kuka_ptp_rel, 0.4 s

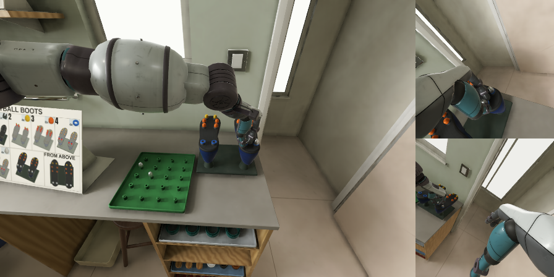R joints 106 82 -17 124 -84 110 -142, 468 -434 470, 0 0 -100, 100 0 0, 119, tips 21 -14 152, 30 130 154, 6 130 155. L joints 137 30 -102 111 69 -51 52, 707 -105 174, 6 -4 -100, -75 65 -7, 1, tips 22 -41 153, 31 -69 154, 9 -56 79. Torso joints 367. Base. Head 3 36. Camera 242 4 513, 81 4 -59, 5 -100 0

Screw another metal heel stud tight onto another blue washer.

R: PTP_REL {A1 -0.09, A2 0.22, A3 0.09, A4 0.03, A5 0.14, A6 -0.15, A7 -0.05}
L: PTP_REL {A1 0.05, A2 -0.02, A3 0.02, A4 0.09, A5 -0.05, A6 -0.07, A7 0.11}
L: GRIP(5.4)
L: SET_thumb({thumb_x 0.1, thumb_y 6.1, thumb_z -0.4})
L: SET_index({index_x 0.2, index_y -6.6, index_z 0.2})
L: SET_middle({middle_x 0.0, middle_y 1.1, middle_z 2.0})
